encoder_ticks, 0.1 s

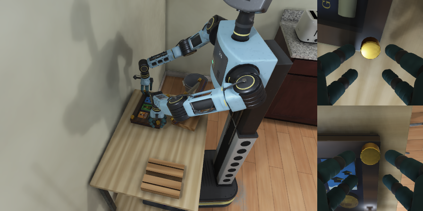R joints 25 36 -35 61 47 -74 114, 463 -367 62, -5 2 -100, -29 -96 0, 35, tips 18 -26 131, 19 26 131, -19 25 131, -19 -25 131. L joints 59 -9 -114 53 -108 61 -111, 394 -59 62, 0 5 -100, -100 9 0, 36, tips 19 26 131, 19 -26 132, -19 -25 131, -19 25 131. Torso joints 889. Base. Camera 386 748 1089, 0 -68 -73, -100 2 -2
2333,2462,1649,2746,2587,1206,3347,35,18,-26,131,19,26,131,-19,25,131,-19,-25,131,2717,1944,751,2649,821,2741,782,36,19,26,131,19,-26,132,-19,-25,131,-19,25,131,889,0,0,2048

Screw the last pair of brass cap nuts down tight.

2334,2458,1649,2740,2586,1208,3350,21,18,-17,131,19,17,131,-19,16,131,-19,-16,131,2707,1944,761,2647,813,2750,940,20,19,16,130,19,-16,131,-19,-16,131,-19,17,131,889,0,0,2048
